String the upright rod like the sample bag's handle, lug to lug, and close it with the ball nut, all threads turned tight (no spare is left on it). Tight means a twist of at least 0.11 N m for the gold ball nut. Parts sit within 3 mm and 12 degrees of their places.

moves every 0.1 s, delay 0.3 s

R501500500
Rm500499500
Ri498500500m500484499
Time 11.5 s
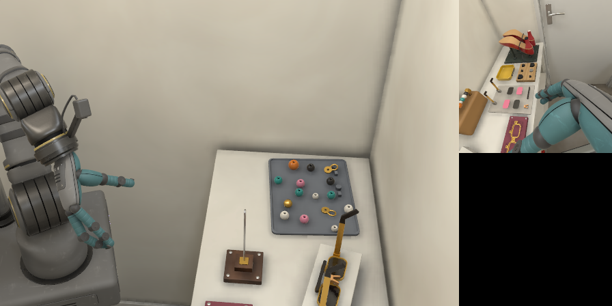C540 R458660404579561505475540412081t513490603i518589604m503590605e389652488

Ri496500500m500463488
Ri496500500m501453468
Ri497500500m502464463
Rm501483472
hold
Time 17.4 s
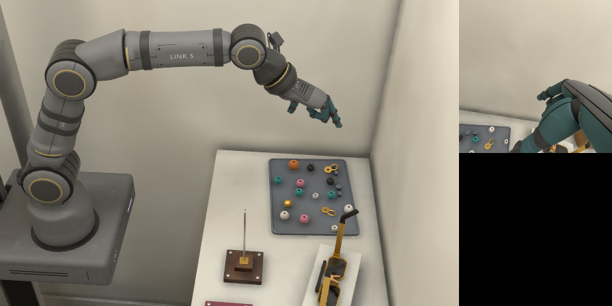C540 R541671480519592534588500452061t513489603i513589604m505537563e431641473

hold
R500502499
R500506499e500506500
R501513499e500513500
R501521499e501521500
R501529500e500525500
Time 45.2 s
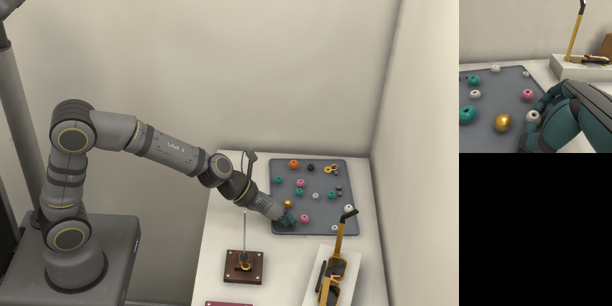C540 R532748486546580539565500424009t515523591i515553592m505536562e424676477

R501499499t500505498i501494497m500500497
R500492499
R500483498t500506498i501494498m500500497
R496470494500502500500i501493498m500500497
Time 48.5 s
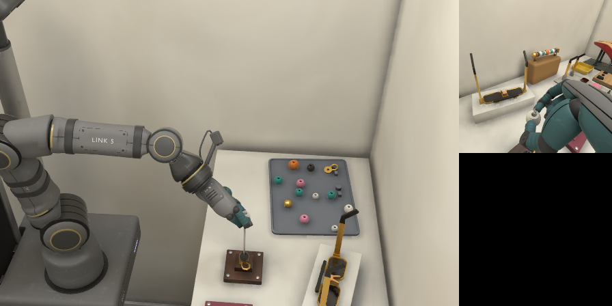C540 R508715450557579522536500407008t514524590i515553592m505537555e392676466

R500545500
R500534500
R500520500
hold
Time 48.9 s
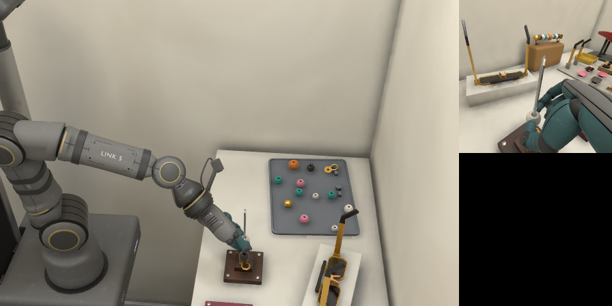C540 R508730450557579522536500407008t514524590i515553592m505537555e394676467

hold
hold
hold
Rt500502499i500497499
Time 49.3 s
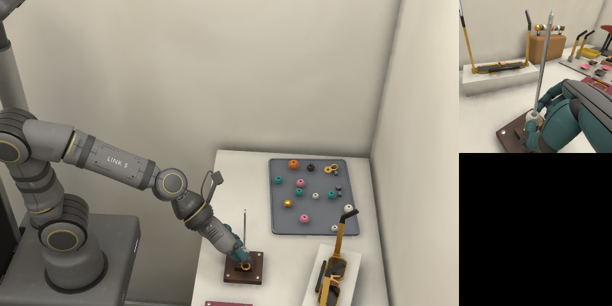C540 R508737450557579522536500407008t514524590i515553592m505537555e397675469

Rt500501500i500499500
Rt500499500i500501500
Rt500498500
Rt500497500i500502499
Rt500497500i500503500
Rt499495500i499507500m500500501
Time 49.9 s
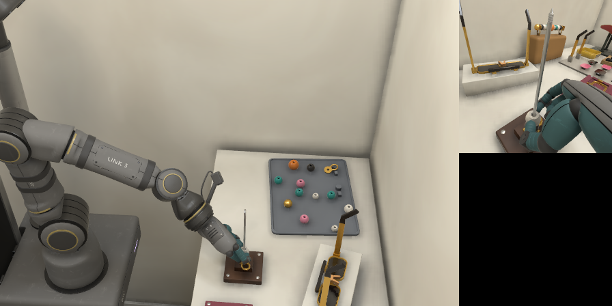C540 R508737450557579522536500407009t514524591i515554592m505537555e397675469

Rt500496500m500499504
Rm500500505
Rm500500505
Ri500501499m500500504
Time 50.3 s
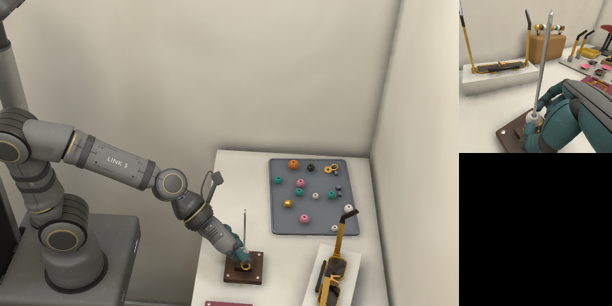C540 R508737450557579522536500407014t514520590i514557592m505537555e397675469

hold
R499500499
R493497497
R485493496
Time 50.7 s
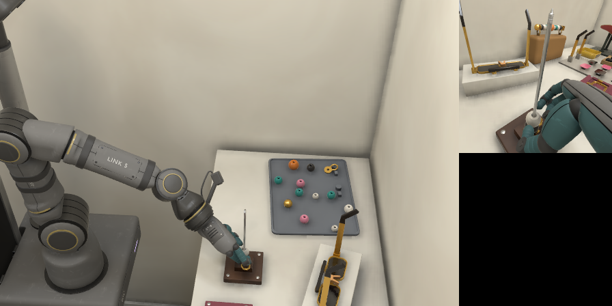C540 R508737450557579522536500407019t514518590i514561592m505537561e397675469

R474485502
R469479514500499500500
R479481533501497500500
R497487548501494499500
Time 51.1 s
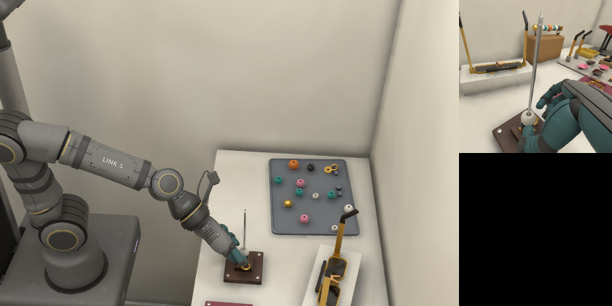C540 R505736449557579522536500407019t514518590i514561591m505537562e394675469

R520498556502490498500
R537506557502487497500
R548512555503485496500
R553515553503484496500
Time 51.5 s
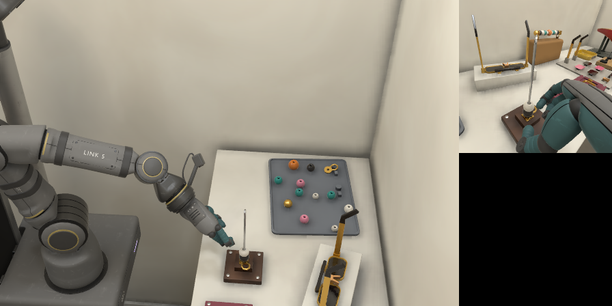C540 R500730459557579524539500408019t514518590i514562591m505537562e384679467

R555516553504484496500
R554516552504484496500
R552515550504485496500
R548514547503486496500
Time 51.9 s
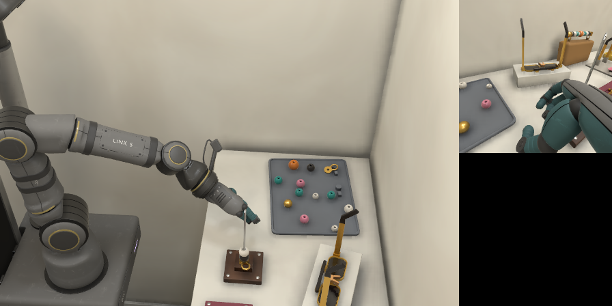C540 R516734479555576536555500416019t514518590i514562591m505537562e402674471

R540512538503488496500
R531509528502491497500
R519505517
hold
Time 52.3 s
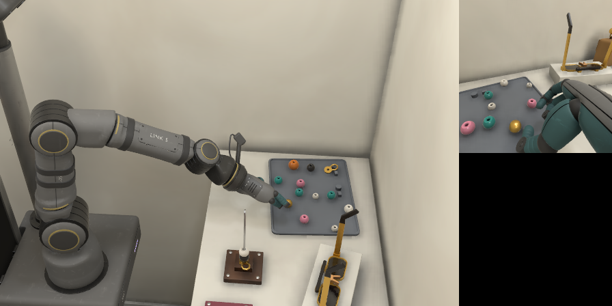C540 R531739495551572546567500426019t514518590i514561591m505537562e418675475

hold
hold
hold
R506503504
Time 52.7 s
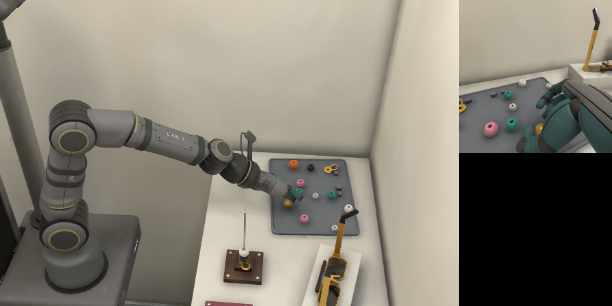C540 R536740499550571549570500429019t514518590i514562591m505537562e423676476

R511506509
R517513515
R519517518500500499500
R516520515
R511520510
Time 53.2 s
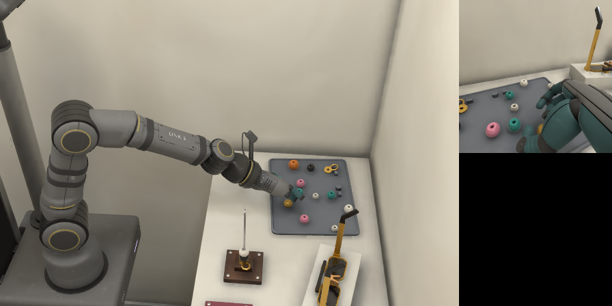C540 R537741500550571550570500429019t514518590i514562591m505537562e425676477

R506514504
hold
hold
R500500500
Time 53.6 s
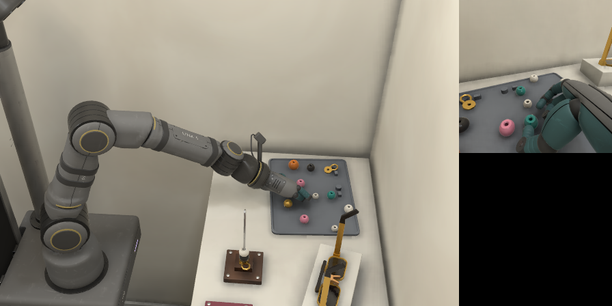C540 R542746505550571549570500429019t514518590i514562591m505537562e432679479

hold
hold
hold
hold
hold
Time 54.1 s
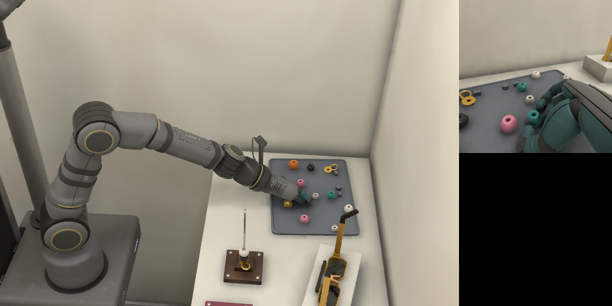C540 R543748506551571549570499429019t514518590i514562591m505537562e434679480

R500499499
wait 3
R500500499t500503500i500498500
Rt501509500i501492500
Rt500505500i500497500
Rt500502499i500498499m500500499
Rt500499500i500497500m500500501
Rt500501500
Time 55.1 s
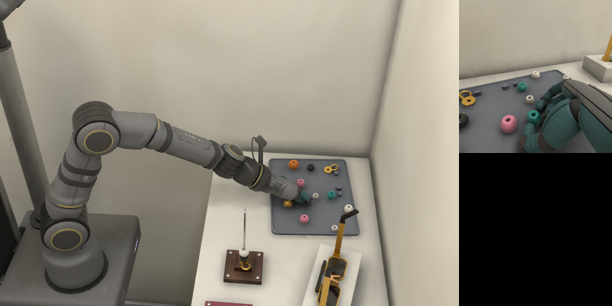C540 R543748506551571549570499429012t514522591i514557591m505537562e433679480

Rt500502500i500496501m500500501
Rt500504500i500496500
Rt500501500i500499500
Rt500501499i500498499m500500499
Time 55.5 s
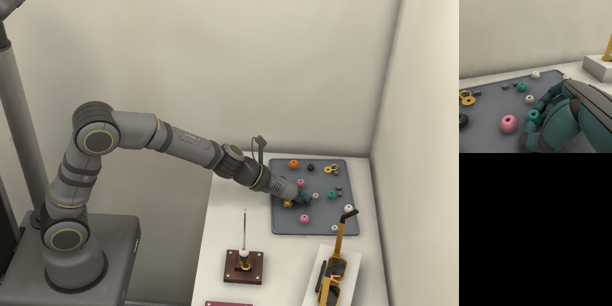C540 R543748506551571549570499429009t514523590i515554592m505536563e433679480

Rt501503498i501496498m500500497
Rt501505498i501494497
R500498499m500500497
R500491499t500506498i501494498m500500497
R499482497
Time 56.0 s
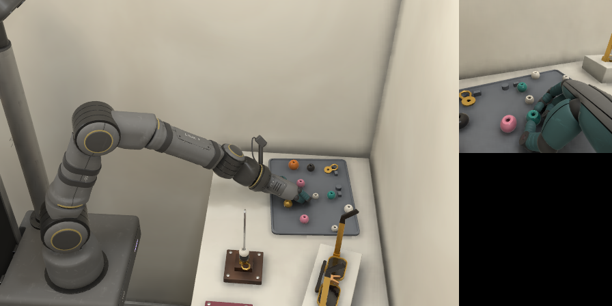C540 R543748506551571549570500429008t515524590i515553591m505537561e433679480

R494470490500501500500m500500497
R488461480500502500500i501494497
R480455467500503500500
R474454458500504500500m500500498
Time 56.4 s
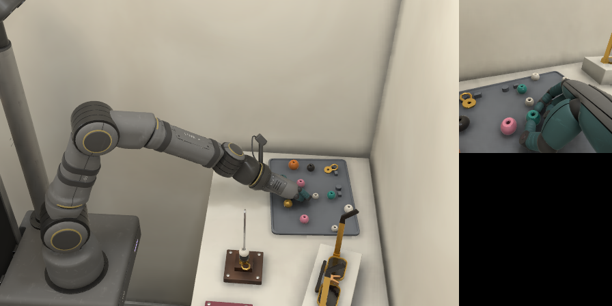C540 R542745505551571549570500429008t514524590i515553592m505537557e431678479

R470455452500505500500
R468456450500506501500
R468456449500506501500m500501498
R468456449500506501500
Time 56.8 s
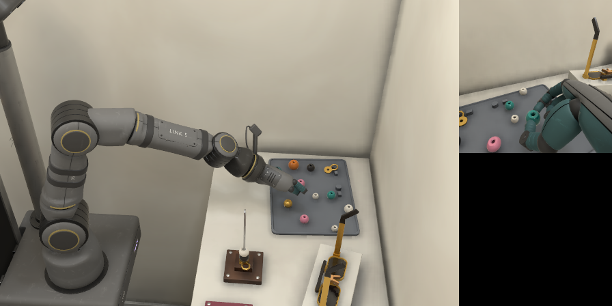C540 R536732495553570548567499426008t514524590i515553592m505537555e418675475

R468456449500506500500
R468456449500506500500e461504486
R468456449500506500500
R468457449500506501500
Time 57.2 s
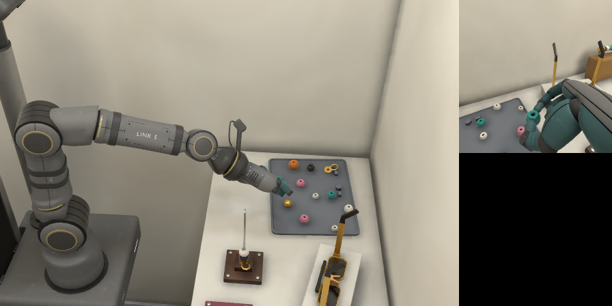C540 R526718479556571544562500422008t514524590i515553592m505538553e404674472

R469465449500506501500
R471475452500505501500
R477491461500504500500
R484503472
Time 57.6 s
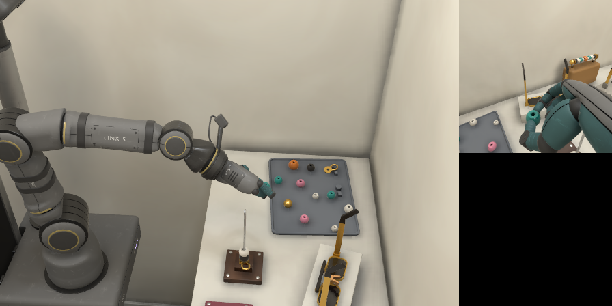C540 R516704463558570540557500418008t514524590i515553592m505538553e393676468

R491508484500502500500
hold
hold
hold
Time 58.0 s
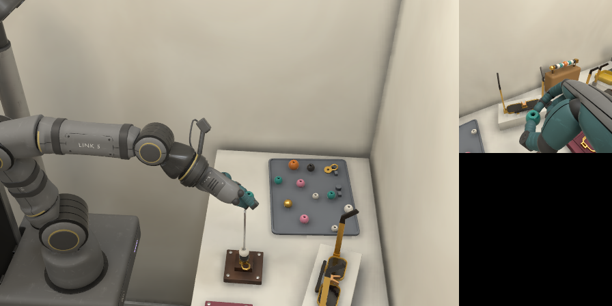C540 R509700452560570538554500416008t514524590i515553592m505538553e388677466

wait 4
R502500500
hold
hold
hold
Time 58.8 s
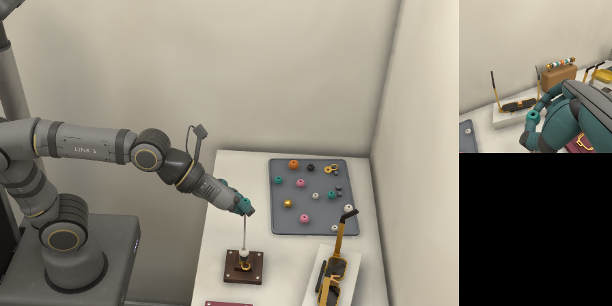C540 R508702450560570537553500415008t514524590i515553592m505538553e387678466

hold
R500506500
R500511500
R500519500
R501526499
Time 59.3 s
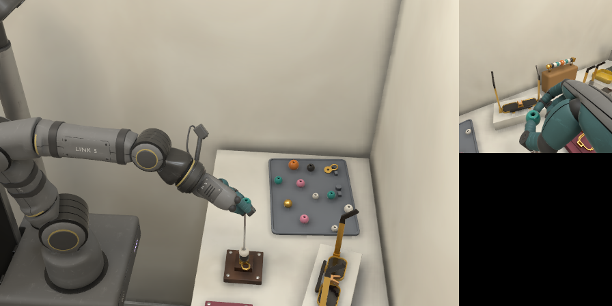C540 R509702450560570537553500415008t514524590i515553592m505538553e388677466

R501538499
R501550499
R501558500
R500559500
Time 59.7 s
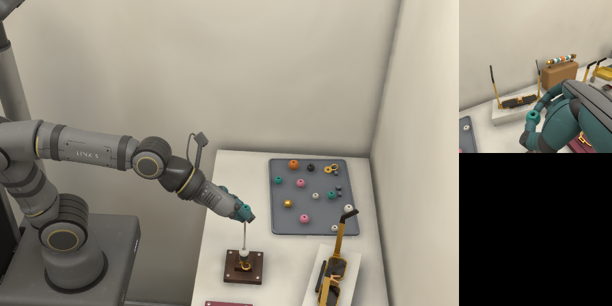C540 R509709450560570537553500415008t514524590i515553592m505538553e388677467

R500550500
R500539500
R500524499
hold
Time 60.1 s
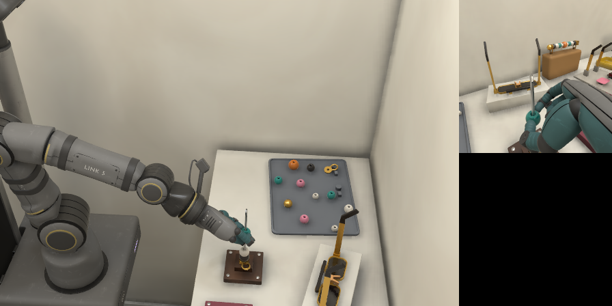C540 R509727450560570537553500415008t514524590i515553592m505538553e391676469

hold
hold
hold
hold
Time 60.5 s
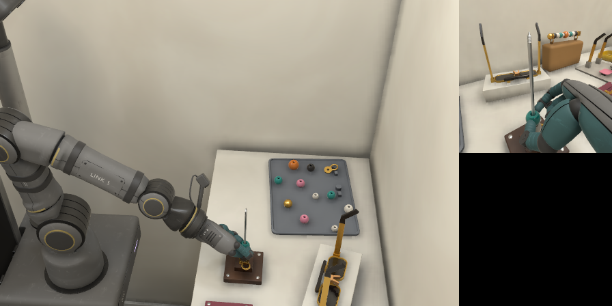C540 R509733450560570537553500415008t514524590i515553592m505538553e393676470

Re498501493
hold
Re496502484
Re496503482
Re495504478
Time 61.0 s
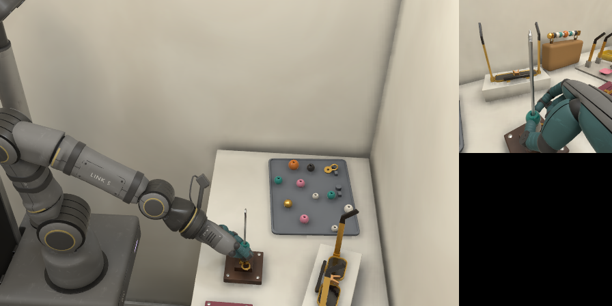C540 R508733450560571537553500415008t514524590i515553592m505538553e393676469

Re495505477
Re495506474
Re495508470
Re495511465
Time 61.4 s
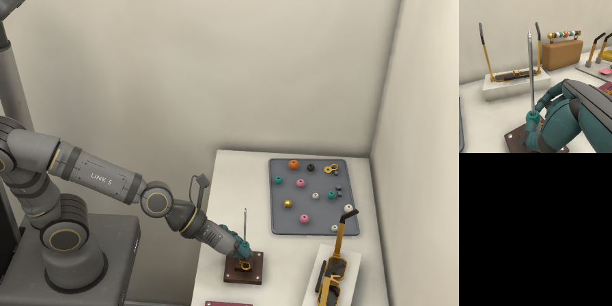C540 R508733450560571537553500415008t514524590i515553592m505538553e391677465

Rt501503499i501496498e496511466
Rt500501500i500499500
Rt500499500i500501500
Rt500498500i500502500
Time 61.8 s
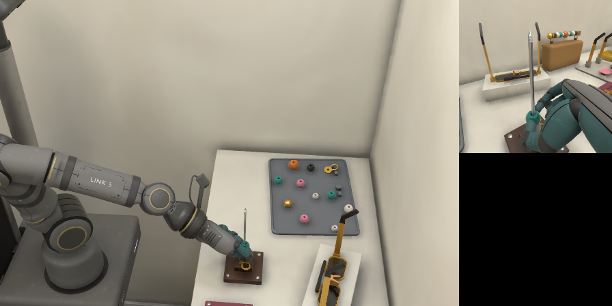C540 R508733450560570537553500415008t514524590i515553592m505538553e390679456

Rt500497501i500503500
Rt499497501
Rt499497500i499504500m500500501
Rm500499505
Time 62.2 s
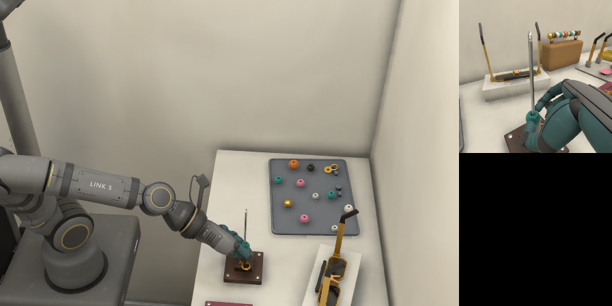C540 R508733450560570537553500415011t514522591i515555592m505538553e389681450

Rm500500505
Rm500500505
Rm500500505
hold
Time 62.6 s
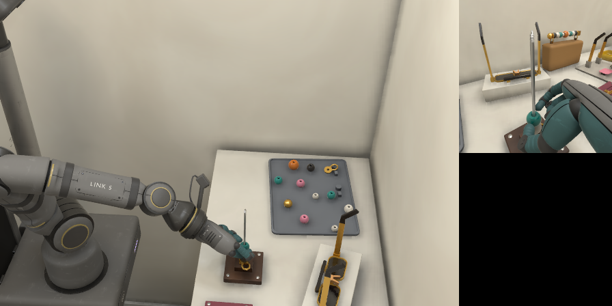C540 R508733450560571537553500415015t514520591i514558592m505537555e389681450

R497498498t501500500m500500503
R491495494
R482490495500499500500m500500501
R470486501500498501500e464531472
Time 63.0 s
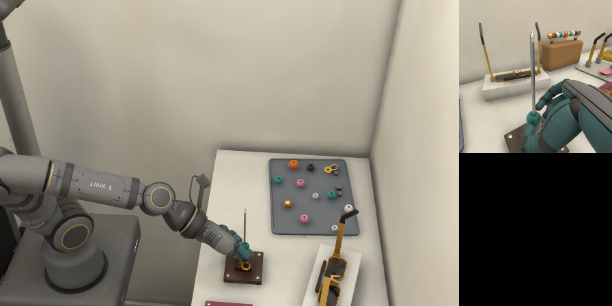C540 R508733450560571537553500415016t513520591i514559592m505537561e389681450

R466485517499495501500e464536468
R471488537498492502500e476529474
R490494550497490503500e500507488
R517502553497489504500e530482504
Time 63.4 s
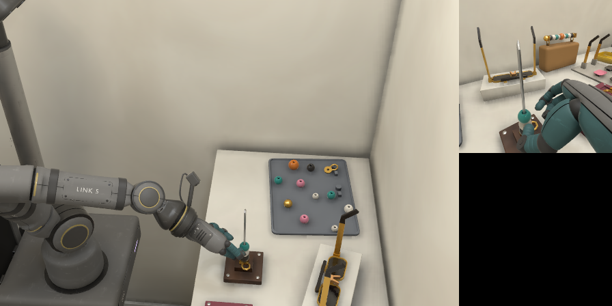C540 R501729450559571538554500416016t514519591i514559592m505537562e380688443

R541508550498489504500e553465518
R556512545498489503500e566460531
R562514543498490503500e571463542
R564516541498490503500e572470552
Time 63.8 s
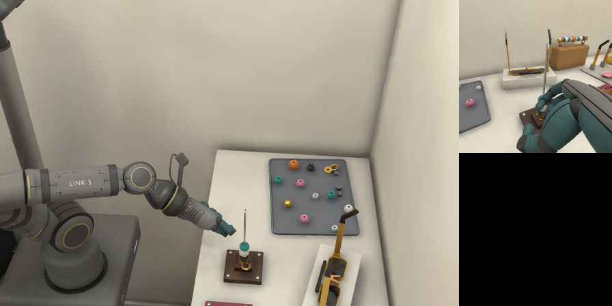C540 R500728464554574542562499422016t514519591i514559592m505537562e380690440

R559514537498491502500e564480553
R546509528498493501500e547488546
R533505519498495500500
R524502513
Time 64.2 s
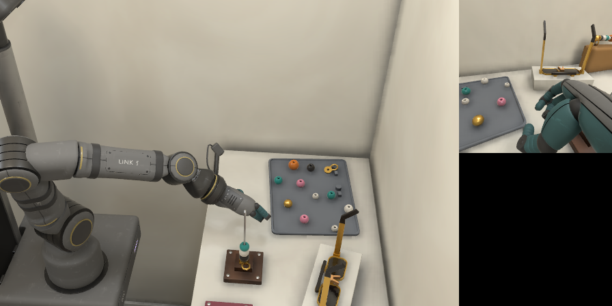C540 R520734479544577546571501430016t514519591i514559592m505537562e407676456

R519499511499497499500e514498542
R519500511e513500548
R519501510499498499500
R523506512499497500500
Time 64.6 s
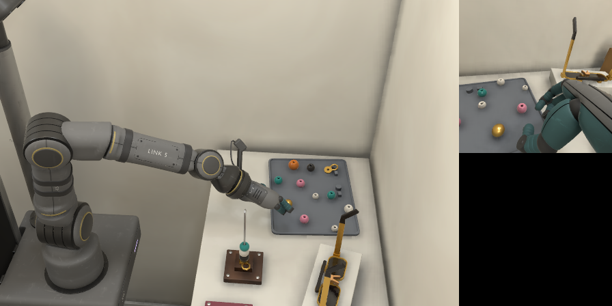C540 R529736484541578547574501433016t514519591i514559592m505537562e415675465

R533509518499495501500
R540511523499494502500
R539511524500494502500
R531509519500495502500
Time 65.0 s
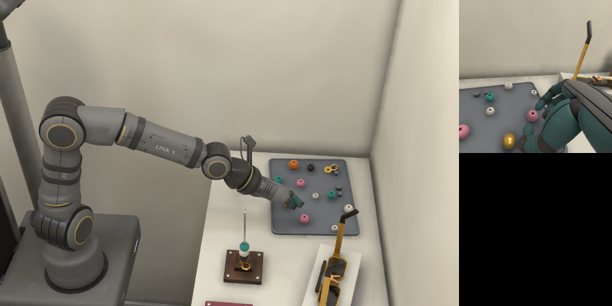C540 R535736488541578547576499435016t514519591i514559592m505537562e419675478

R518505511
R509502505
hold
hold
